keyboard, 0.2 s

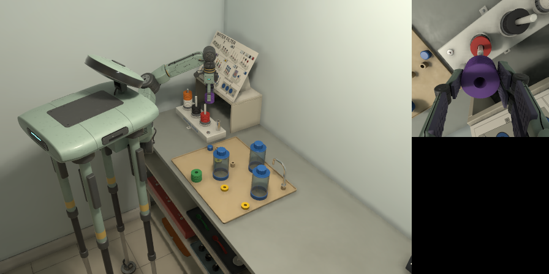R 19 1010 1859, 0 100 0, 7 0 100, 52. Base. Camera 1243, 0 57 82, 100 0 0

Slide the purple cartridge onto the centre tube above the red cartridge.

> a16 f5 w1 x6
